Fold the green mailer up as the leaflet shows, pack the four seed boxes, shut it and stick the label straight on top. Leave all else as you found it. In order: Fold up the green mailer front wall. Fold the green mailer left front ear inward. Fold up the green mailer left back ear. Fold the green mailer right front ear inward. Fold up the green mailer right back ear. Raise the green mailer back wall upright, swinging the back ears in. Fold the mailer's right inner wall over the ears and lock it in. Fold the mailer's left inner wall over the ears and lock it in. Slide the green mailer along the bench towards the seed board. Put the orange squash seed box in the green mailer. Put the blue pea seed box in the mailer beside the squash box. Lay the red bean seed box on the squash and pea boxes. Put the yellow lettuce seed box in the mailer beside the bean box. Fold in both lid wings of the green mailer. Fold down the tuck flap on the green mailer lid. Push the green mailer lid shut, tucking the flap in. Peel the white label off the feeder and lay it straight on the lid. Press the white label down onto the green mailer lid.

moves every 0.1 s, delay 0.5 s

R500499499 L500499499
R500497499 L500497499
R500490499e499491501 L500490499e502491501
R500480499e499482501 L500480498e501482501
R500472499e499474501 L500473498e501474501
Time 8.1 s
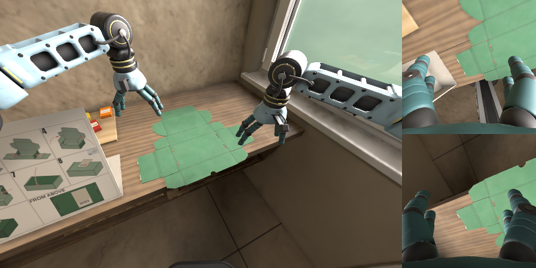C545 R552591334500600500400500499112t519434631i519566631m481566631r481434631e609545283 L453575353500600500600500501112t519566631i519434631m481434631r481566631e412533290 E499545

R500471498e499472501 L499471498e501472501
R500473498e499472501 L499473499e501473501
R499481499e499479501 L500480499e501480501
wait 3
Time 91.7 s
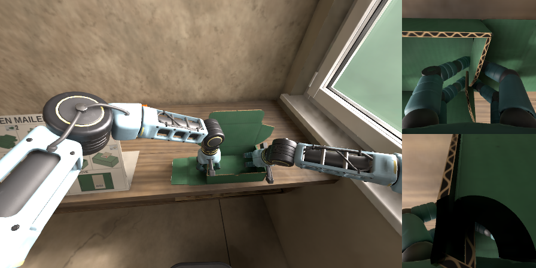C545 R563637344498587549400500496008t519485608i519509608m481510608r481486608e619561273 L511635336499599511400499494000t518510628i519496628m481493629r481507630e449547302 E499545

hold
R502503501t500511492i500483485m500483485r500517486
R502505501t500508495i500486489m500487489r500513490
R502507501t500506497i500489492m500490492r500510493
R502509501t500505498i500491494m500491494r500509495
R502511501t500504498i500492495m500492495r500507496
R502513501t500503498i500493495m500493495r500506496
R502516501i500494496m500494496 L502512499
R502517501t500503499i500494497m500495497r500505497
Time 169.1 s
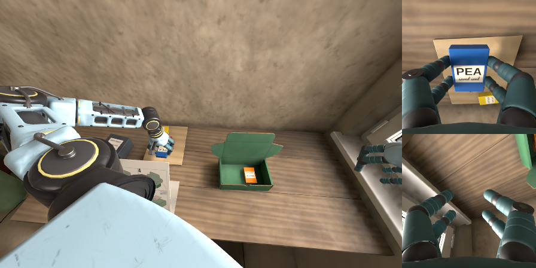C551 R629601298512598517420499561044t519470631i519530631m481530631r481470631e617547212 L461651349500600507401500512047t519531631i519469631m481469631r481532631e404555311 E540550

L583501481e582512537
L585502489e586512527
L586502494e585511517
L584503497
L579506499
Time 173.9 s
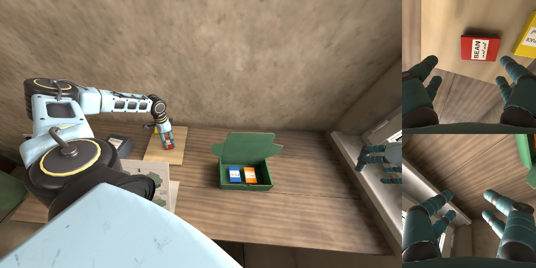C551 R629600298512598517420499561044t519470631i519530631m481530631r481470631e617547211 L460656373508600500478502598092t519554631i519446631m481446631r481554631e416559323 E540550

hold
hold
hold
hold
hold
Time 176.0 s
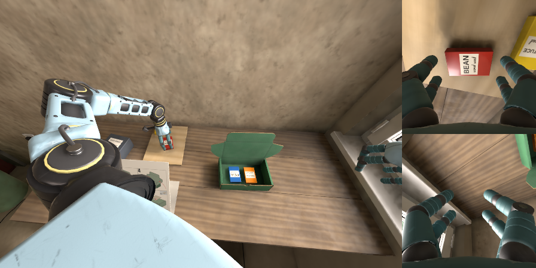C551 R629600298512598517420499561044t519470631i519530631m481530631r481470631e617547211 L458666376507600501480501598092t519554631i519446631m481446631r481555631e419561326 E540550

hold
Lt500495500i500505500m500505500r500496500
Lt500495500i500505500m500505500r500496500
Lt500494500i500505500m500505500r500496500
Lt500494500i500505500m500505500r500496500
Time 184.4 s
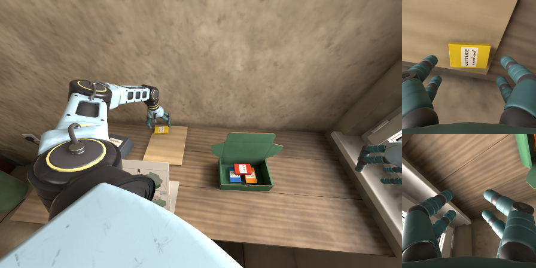C551 R629600297512598517420499561044t519470631i519530631m481530631r481470631e617547211 L445658400500600507401500488093t519554631i519446631m481446631r481554631e429565331 E540550

L501521498501501500500
hold
hold
Lt500494500i500505500m500505500r500496500
hold
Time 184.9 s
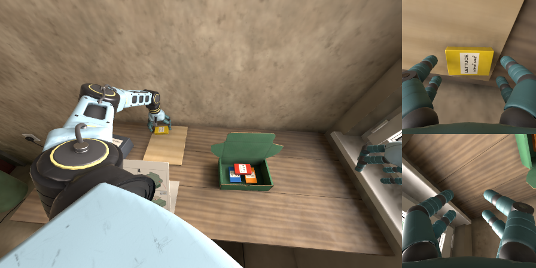C551 R629600298512598517420499561044t519470631i519530631m481530631r481470631e617547211 L445666400500600506400500491093t519554631i519446631m481446631r481554631e433569333 E540550

Lt500494500i500505500r500496500
Lt500494500i500506500m500505500r500496500
Lt500493501i500506500m500505500r500495500
Lt500493501i500506500m500505500
Lt500494500i500506500m500505500r500495500
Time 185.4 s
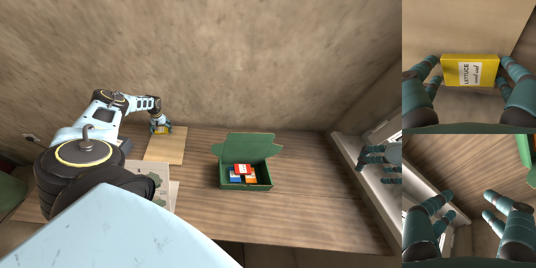C551 R628600298512598517420499561044t519470631i519530631m481530631r481470631e617547211 L445671400500600507400500492092t519554631i519446631m481446631r481554631e436573333 E540550

Lt500499500i500501500m500501500r500495500
Lt500497500i500505500m500504500r500497500
Lt500494500i500511500m500510500r500492500
Lt500490500i500516500m500516500r500487500
Lt500489500i500516500r500486500
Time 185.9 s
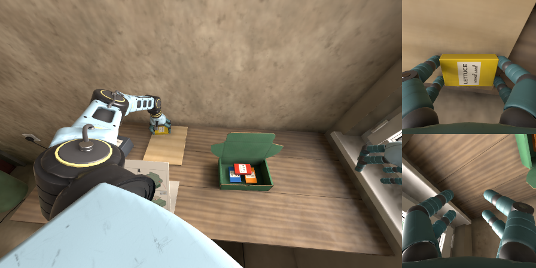C551 R629600298512598517420499561044t519470631i519530631m481530631r481470631e617547211 L445671400499600507400500492078t519547631i519453631m481453631r481548631e436573333 E540550

Lm500514500r500486500
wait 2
L501485498
L503469495
L512455482500500500500
L522451466
L534457451500501500500
L541468442500502500500
L547481436499503500500
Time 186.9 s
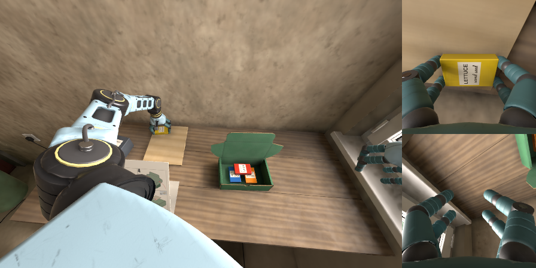C551 R629601298512598517420499561044t519470631i519530631m481530631r481470631e617547211 L445670400499600507400500492074t519545631i519455631m481455631r481546631e435573333 E540550

L549490433499503500500
L550495431499504499500
L550497429499504499500
L550497429499504499500
L551498429499504500500e514505513
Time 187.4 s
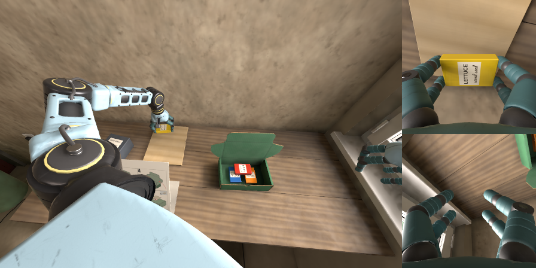C551 R629600297512598517420499561044t519470631i519530631m481530631r481470631e617547211 L455653386499600508400500493074t519545631i519455631m481455631r481546631e419560326 E540550

L553498432499504500500e523508518
L555498437499504500500e533509524
L559499445e545513528
L564500455499502499500e557513530
L570501466e568516528
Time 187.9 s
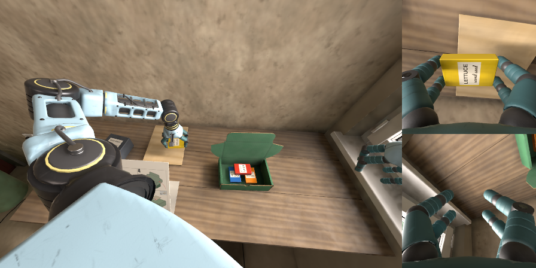C551 R629600298512598517420499561044t519470631i519530631m481530631r481470631e617547211 L475651357499600508400500498074t519545631i519455631m481455631r481546631e415559323 E540550

L575502476
L580502483
L583502487
L584502490
L581504491
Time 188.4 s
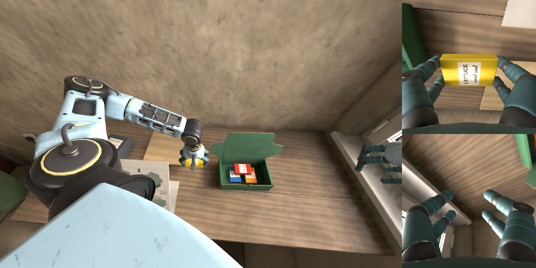C551 R629600298512598517420499561044t519470631i519530631m481530631r481470631e617547211 L499650332499600508400499502074t519545631i519455631m481455631r481546631e430563333 E540550

L570511491e568513485
L554520491
L533532491
L515539493
L503538495
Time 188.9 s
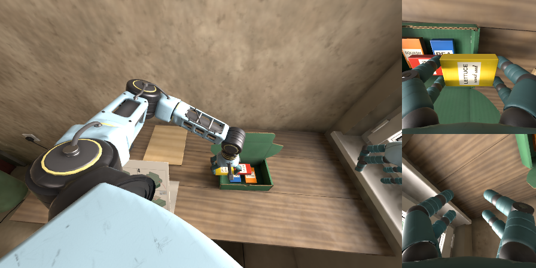C551 R628600297512598517421499561044t519470631i519530631m481530631r481470631e617547211 L533651325499600507400499503074t519545631i519455631m481455631r481546631e464570339 E540550

L499530498
L498518500
hold
hold
L498500500
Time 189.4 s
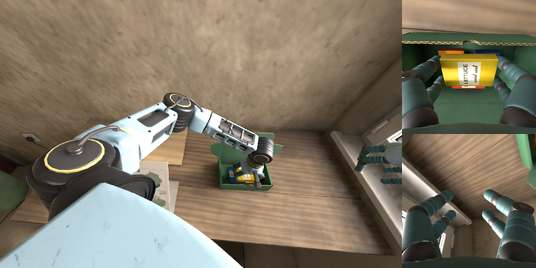C551 R628601297512598517420499561044t519470631i519530631m481530631r481470631e616547211 L554661321499600507400499503074t519545631i519455631m481455631r481546631e485577332 E540550

hold
hold
hold
hold
L498500501
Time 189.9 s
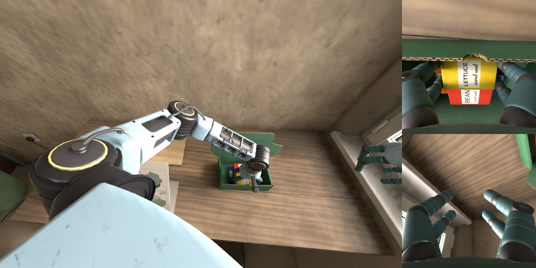C551 R628601298512598517420499561044t519470631i519530631m481530631r481470631e616547211 L555669320500600507400500503074t519545631i519455631m481455631r481546631e486581329 E540550

hold
L498500501
hold
hold
R499496499t500501500m500499500r500501500 L498499499500501500500t500494500i500509500m500508500r500492500
R499493499i500499500 L497494498t500499500i500501500m500501500r500499500
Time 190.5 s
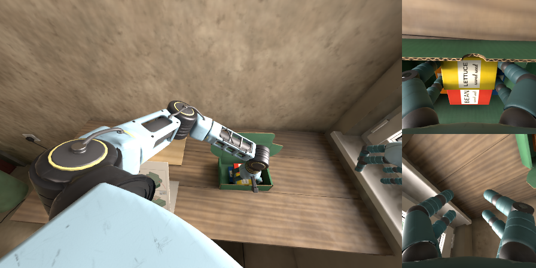C551 R628601297512598517420499561044t519470631i519530631m481530631r481470631e616547211 L554669320500600507400500503074t519545631i519455631m481455631r481546631e486581330 E540550

R498491499 L497477498t500502500i500498500m500498500r500502500
R498491500t500501500 L498458498500501500500t500501500i500499500m500499500r500501500e495479511
R498490500i500499500m500499500r500501500 L498445499500503500500t500502500i500498500m500498500r500502500e494473513
R499490500t500501500i500499500 L497441500500506501500t500499500i500501500m500501500r500499500e492470513
R499490499t500505499i500493499m500494499r500506499 L495441501500510501500
R499491499t500501500i500499500m500499500r500501500 L494442501500514500500t500495500i500505500m500505500r500495500
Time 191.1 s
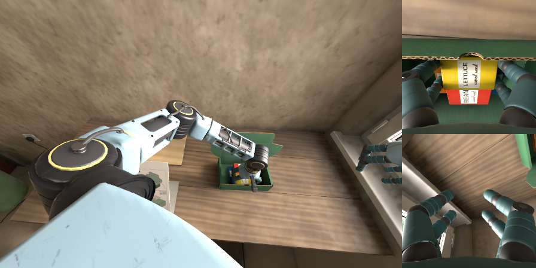C551 R628599297512598517420499561043t519470631i519530631m481530631r481470631e616547211 L554669320500600507400500504076t519546630i519454631m481454631r481547631e485581330 E540550

R499491499t500505499i500494499m500494499r500506499 L492446501500517500500t500495501i500507501m500506501r500494501
R499491499t500499500i500501500m500500501r500500501 L492448501500518501500t500494500m500505500r500495500
R498490499 L492451501500518501500t500498500i500502500m500501500r500499500
R499490499t500499501 L492451501500518501500t500495500i500506500m500506500r500494500
R499491499i500501500 L492452501500518500500i500504500m500504500r500496500e491475504
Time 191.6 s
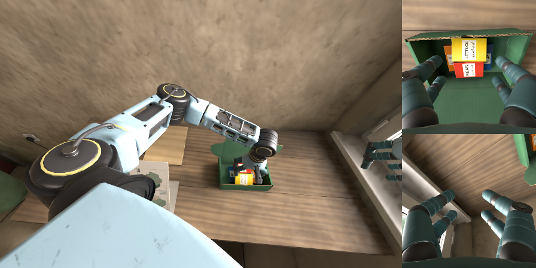C551 R628596297512598517420499561037t519473631i519526631m481527631r481473631e616545211 L553646321501600507401500512078t519547630i519453631m481453631r481547631e482571335 E540550

R499491499t500501500i500499500m500498500r500502500 L492452501500517501500t500494500i500505500m500505500r500495500
R498491500m500499500r500501500 L492452501500517501500i500504500m500505500r500495500
R498490500t500502499i500499500m500498499r500502499 L493452501500517500500t500498500m500503500r500497500
R499491499t500501500m500499500r500501500 L493452502500518500500t500495500i500509499m500508499r500492499
R499491499m500498500r500502500 L492452502500518500500t500495500i500505500m500505500r500495500
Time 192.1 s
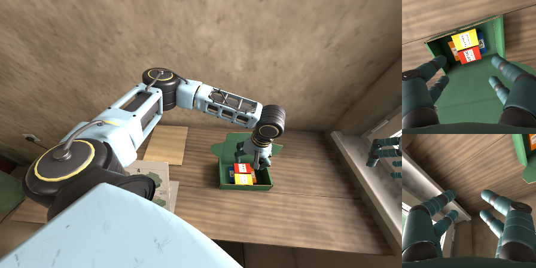C551 R628592297512598517420499561036t519473631i519526631m481526631r481474631e616544211 L550624321503600507407500537063t519540631i519460631m481460631r481541631e476561339 E540550

R499491499t500503499i500494499m500494499r500506499 L492452501500518501500t500495500i500505500m500505500r500495500
R499491499t500501500i500499500m500499500r500500499 L493455501500516501500t500499500m500502500r500498500
R499493499m500501500r500499500 L495468500500511501500t500496500i500508499m500508499r500492499
Lt500498500i500502500m500503500r500497500
Rt500499500 L498495499500502500500t500495499i500507499m500508499r500492499
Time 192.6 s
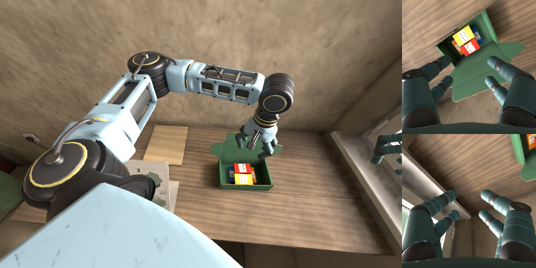C551 R628588297512598517420499561034t519475631i519525631m481525631r481475631e616543212 L547603322505600506420500560050t519533631i519467631m481467631r481534631e471551340 E540550

Lt500501500i500498500m500498500r500501500
Lt500501500
hold
hold
hold
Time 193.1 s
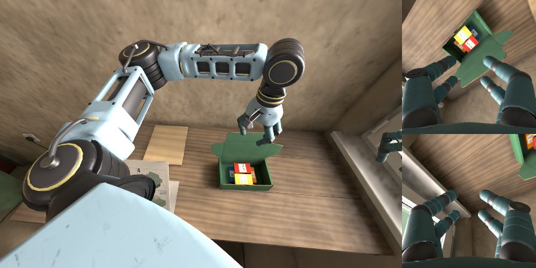C551 R628585298512598517420499561031t519476631i519524631m481524631r481476631e616542212 L545589323505600505432500573039t519528631i519474631m481473631r481527631e469545340 E540550

hold
R498499499
hold
hold
R499499499
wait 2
B500498503
B499492512
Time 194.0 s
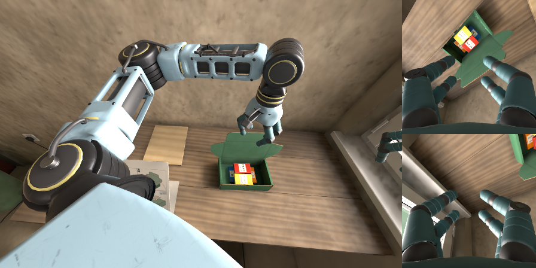C551 R628585297512598517420499561032t519475631i519524631m481524631r481476631e616542212 L545589323505600505432500574041t519529631i519472631m481471631r481528631e469545340 E540550

B497484524
L501499497 B496476537
B495469548
B495462558
B495457565
B495454571
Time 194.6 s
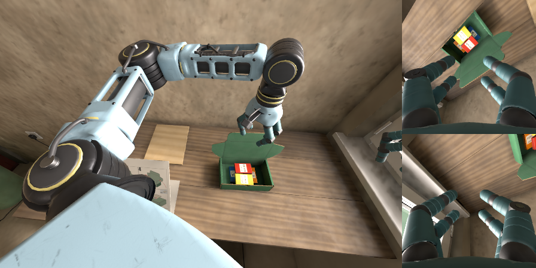C551 R628585297512598517420500561032t519475631i519524631m481524631r481476631e616542211 L545590322505600505432500574041t519529631i519472631m481471631r481528631e470545340 E540550

B494452575
B494450577
B494451575
B495453572
B495457566
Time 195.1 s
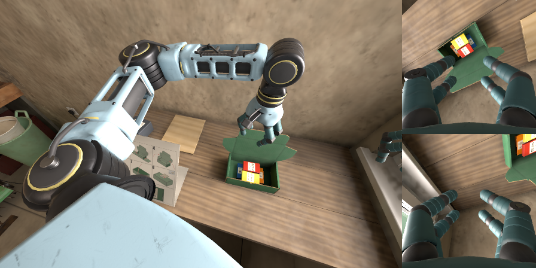C551 R628585298512598517420499561032t519475631i519524631m481524631r481476631e614542211 L545589322505600505432500574041t519529631i519472631m481471631r481528631e471545342 E540550

B495462559
B495468549
L497500501 B496475538
B498483526
B499492514
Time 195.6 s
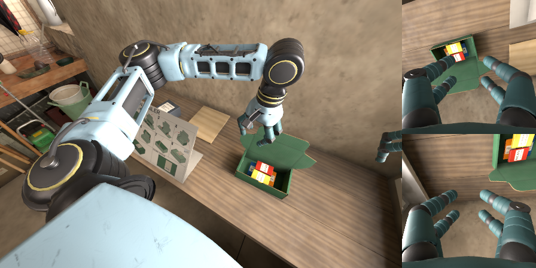C551 R628585298512598517420499561032t519475631i519524631m481524631r481476631e614542211 L545589323505600505432500574041t519529631i519472631m481471631r481528631e471546343 E540550

hold
hold
hold
hold
hold
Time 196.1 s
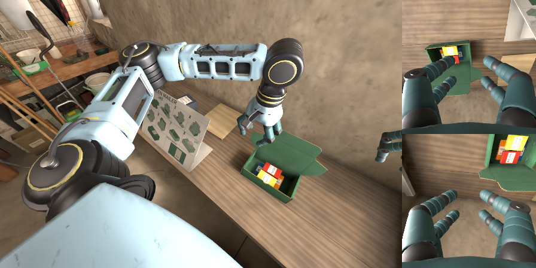C550 R628585298512598517420499561032t519475631i519524631m481524631r481476631e615542213 L545589323505600505432499574041t519529631i519472631m481471631r481528631e469546341 E540550

hold
hold
hold
hold
R499501499 L499501499
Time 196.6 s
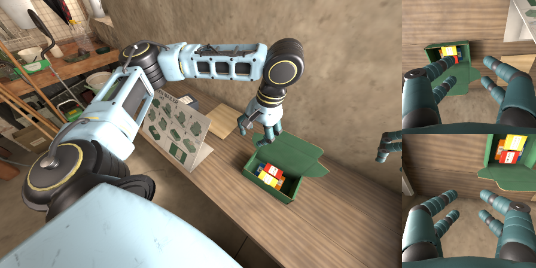C551 R628585297512598517420499561032t519475631i519524631m481524631r481476631e616542212 L545589322505600505432500574041t519529631i519472631m481471631r481528631e469546339 E540550

R499506499e500507502 L499506499e501507500
R499513499e500514502 L499513499e501514500
R499521499e500520502 L499521499e501521500
R499525499e500523501 L499525500e501524500
R499525499e500524501 L499525500e501524500
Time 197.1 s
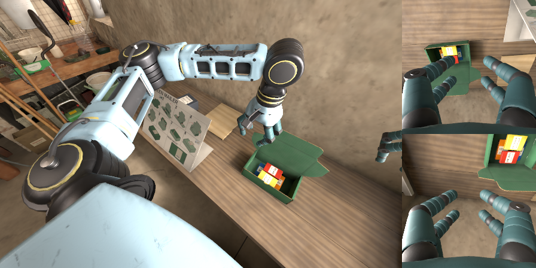C551 R628585297512598517420499561032t519475631i519524631m481524631r481476631e616542212 L545589322505600505432500574041t519529631i519472631m481471631r481528631e469545340 E540550

R499522499e499523502 L499523499e501522500
R499523499e499525502 L499524499e501524500
R499526499e499527502 L499526499e501527500
R499527499e500528502 L499527499e501529500
R499525500e500526502 L499525499e501526500
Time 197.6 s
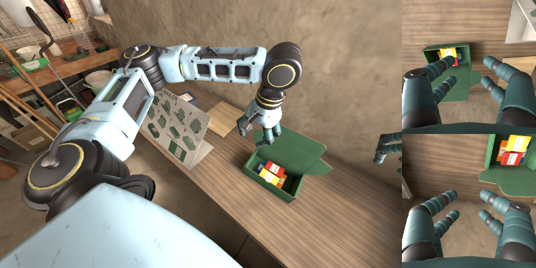C551 R628587297512598517420499561032t519475631i519524631m481524631r481476631e616541212 L545591323505600505432500574041t519529631i519472631m481471631r481528631e469546340 E540550

R499521499e499523502 L499521499e501522500
R499522499e499524502 L499522499e501523500
R499524499e499526502 L499524499e501526500
R499526499e500528502 L499527499e501528500
R499524499e500525502 L499525500e501526500
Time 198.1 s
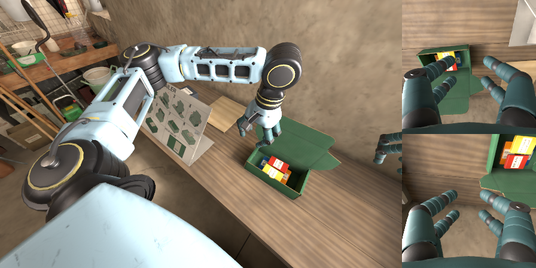C551 R628587297512598517420499561032t519475631i519524631m481524631r481476631e616541212 L545591323505600505432500574041t519529631i519472631m481471631r481528631e469545340 E540550

R499522499e500523502 L499523500e501523500
R499520499e499521502 L499520499e501521500
R499517499e499521502 L499517499e502521499
R499512499e499517503 L499511499e502516499
hold
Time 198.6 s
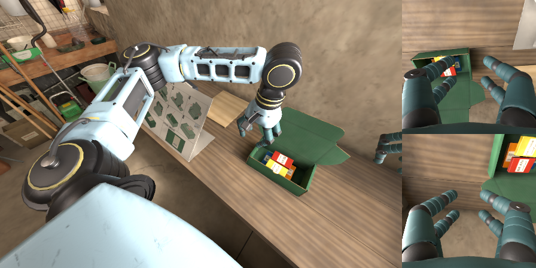C551 R628587297512598517420499561032t519475631i519524631m481524631r481476631e616541212 L545591322505600505432500574041t519529631i519472631m481471631r481528631e469545340 E540550

hold
hold
hold
E492499
E469496
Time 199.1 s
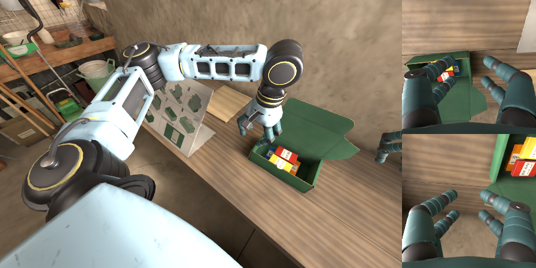C551 R628585297512598517420499561032t519475631i519524631m481524631r481476631e616541212 L545590323505600505432500574041t519529631i519472631m481471631r481528631e469545340 E540550

E436492
E405488
R499499499 E386486
E385486
E403488
E436492
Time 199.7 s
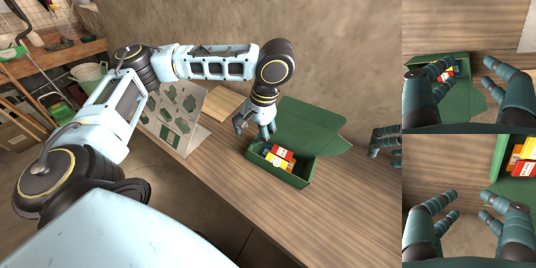C550 R623585306511598518417499555032t519475631i519524631m481524631r481476631e617542220 L539590325505600506427500569041t519529631i519472631m481471631r481528631e462546337 E536550

hold
hold
hold
hold
hold
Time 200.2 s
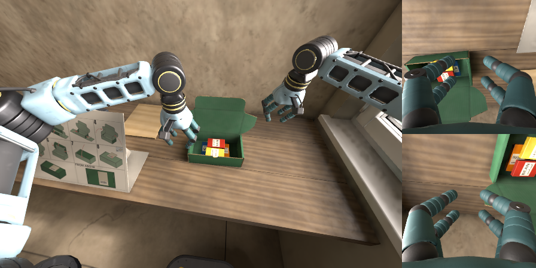C546 R566587357500598521400499503032t519475631i519524631m481524631r481476631e605543281 L483591329501600507402500520041t519529631i519472631m481471631r481528631e412547299 E504546

hold
R488497511500499500500 L493495523
R478495521500496500500 L485490547t500497500i500505500m500505500r500495500
R474496524499482499500 L480487562t500500501i500500501m500500501r500500501
R478498519499466499500 L481488561501502500500t500495499i500508499m500508499r500492499
R483499513499455499500 L486490553501514499500t500499500i500499500m500500501r500501500
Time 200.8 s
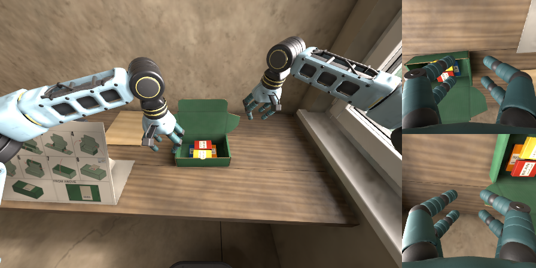C546 R556587361498598521400499495032t519475631i519524631m481524631r481476631e601543288 L476591327501600507401500513041t519529631i519472631m481471631r481528631e407547292 E500545

R487499508499450499500 L492492544502527499500i500501500m500501500r500499500
R488500506499449499500e475501510 L498496540503540498500i500498501r500502501e523498510
R488501505499449498500 L501499539503548497500i500500501m500501499r500500501
R488501505499449498500 L504500536503552497500t500496500i500506499m500506499r500494499
R490501504498449498500 L506501532503554497500t500499500i500501500m500501500r500499500
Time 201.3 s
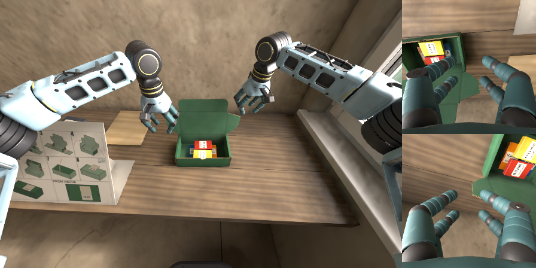C546 R548586369494598518404500471032t519475631i519524631m481524631r481476631e592543293 L471587347501600506401500514035t519526631i519476631m481475631r481525631e412547294 E500545

R491502503498449498500 L508502528503554497500t500496499i500506498m500506499r500494498
R492502501498452499500 L508502525503551497500t500501500i500498500m500498500r500502500
R494501499499466499500 L506501516503537498500
R497500498500482500500 L503500507t500501501i500497501m500497501
R499499497 Lm500498501
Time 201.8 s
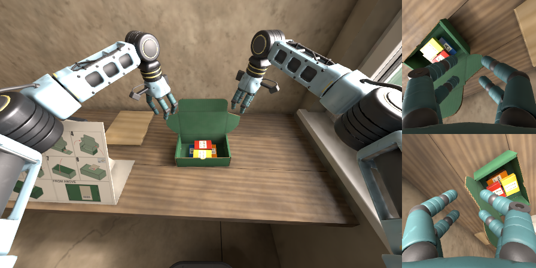C546 R543586372486599508450500413032t519475631i519524631m481524631r481476631e582544298 L470586365509600505428503569032t519525631i519477631m481477630r481523631e422546299 E500545

hold
hold
hold
hold
hold
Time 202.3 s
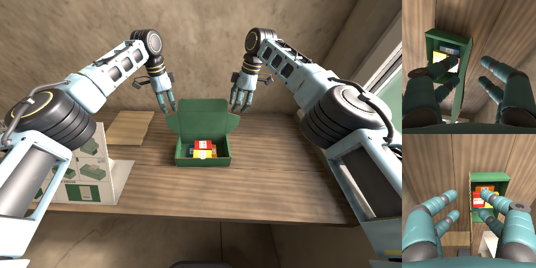C546 R540587373486599498500497400032t519475631i519524631m481524631r481476631e566545300 L473587373514599501476503597032t519525631i519476631m481477631r481524631e437546302 E500545

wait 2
R500510495500499500500t500502500i500497500m500497499r500504499 L500510497t500499500i500501500m500501500r500499500
R500520495500498500500t500506499i500491498m500490498r500510498 L500520497r500500501
R500528495t500503499i500495499m500495499r500506499 L500528497t500494499i500508498m500508498r500493499
R501531496t500509498i500487496m500486496r500514496 L500530497t500497500i500504500m500504500r500496500e495512501
R500531496t500501500i500498500m500499500r500502500 L499531497t500493498i500509497m500510497r500491497
R500530496t500506499i500492498m500492498r500508498 L499530497t500497500i500502500m500502500r500497500
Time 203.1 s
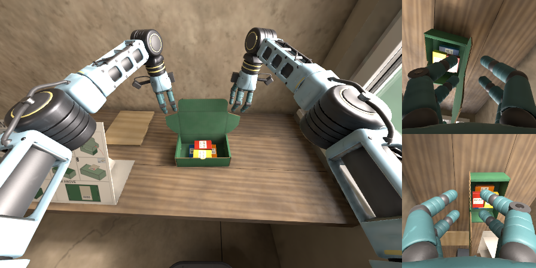C546 R540586373486599498501498400032t519475631i519524631m481524631r481476631e566545300 L473587373514599501476502597033t519524631i519476631m481476631r481524631e437546302 E500545

R500521496500503500500t500499501i500502502m500502502r500499502 L500521496t500494498i500507498m500508498r500492498
R500510496500506500500t500505499i500493498m500493498r500507498 Lt500498501i500501502m500501502r500499502
R500503496500508500500t500499501i500501501m500501501r500499501e504500499 L500502496t500498499i500504499m500504499r500496499
R500500495501509500500t500506498i500491497m500491497r500509497e507496499 L500500496t500492498i500512496m500512496r500488496
R500499495501509499500t500501502i500502503m500502503r500497503e506497499 L500499495t500500501i500501500m500501500r500499500
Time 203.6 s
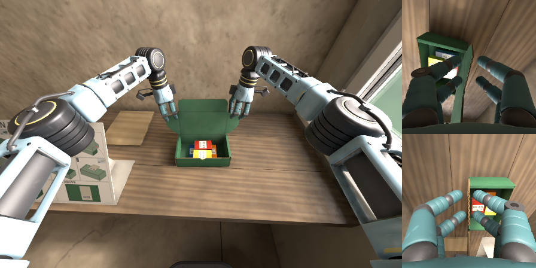C546 R540599372486599497502498400015t519483630i519514629m481514629r481487629e571550300 L473599373513599501476502597020t519518630i519482630m481483630r481518630e434551302 E500545

R500499495500509499500t500502501i500501502m500501502r500495502 Lt500494498i500509497m500510497r500491497
R500498495500509500500t500501502i500502503m500506503 L500499496t500488495i500516492m500519491r500484492
R500500495500509500500t500504500i500498501 L500500496t500483491i500523487m500525485r500477486
R500500495500509500500t500499501i500497501 L500499496i500518489r500480488
R500499496500509500500t500499500i500496500 L500499496t500487493i500516490
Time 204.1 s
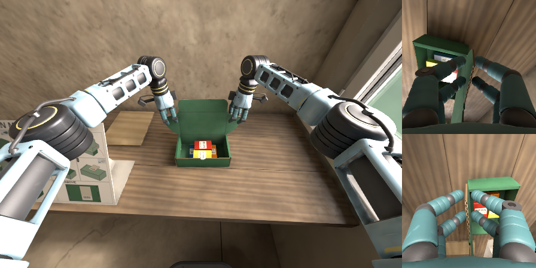C546 R540603372486599499493498400006t519487629i519509628m481509628r481491629e575552300 L473603372513599501476502597006t519512629i519490628m481489629r481510628e432554302 E500545

Rt500498500i500496500 Lr500481489
R500499497500505500500t500503499i500497499m500497499r500502499 L501499496500498500500
R498499494501513500500t500509496i500490495m500488495r500511496 L502499494500487500500
R497500490501525500500t500516493i500482489m500478489r500521490 L504499490501475500500
R496499487502534500500t500521489i500474482m500471483r500528484 L504499488502466500500
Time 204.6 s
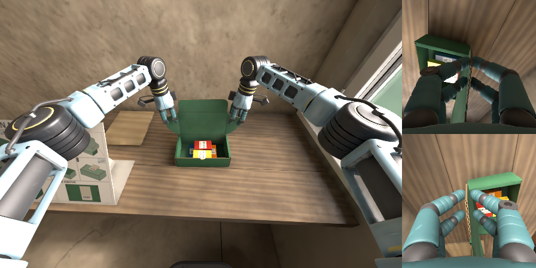C546 R540603370487599501479498402006t519487631i519509631m481514631r481486631e579552299 L473603371514599501477502597000t519509628i519496626m481492628r481506627e431554301 E500545

R494499487502537500500m500476486r500521488e515496494 L506499487502463500500
R493499488502538500500i500476484r500520488 L507499488502462500500e490499497
R492499489502538501500 L508500489501462500500e494497497
R491499489501538501500 L509500490501462499500e499496500
R490500490502538502500 L510500491502462499500
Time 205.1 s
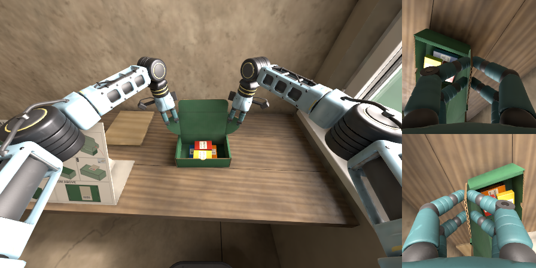C546 R539603368487599505459499409000t519490630i519503629m481508629r481494628e582552298 L474603369513599505460501592000t519509628i519496626m481492628r481506627e428554301 E500545

R489499492502538502500 L510500491502462499500
R488499493502538502500 L511500492502462499500
R488499494502538502500 L511500494502462498500
R489500494503536502500m500479487r500521486 L511501494503464498500
R492503489510526502500 L508504489510474498500t500488494m500521487r500480487
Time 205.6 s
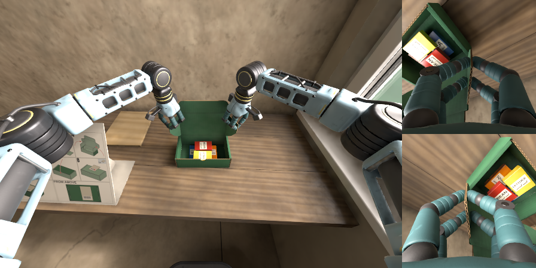C546 R537604364493599514417502445000t519490630i519503629m481507629r481494628e588550296 L476604365508599514417499556000t519509628i519496626m481493628r481506627e422554299 E500545

R495507484518514502500 L505507484517487499500e479500492
R498510479523504501500 L502510479523496499500
R499512478525500501500 L501513478525499499500
R499514479525499501500e524504487 L501515480525500500500
R499516481525500501500 L501516481525500500500
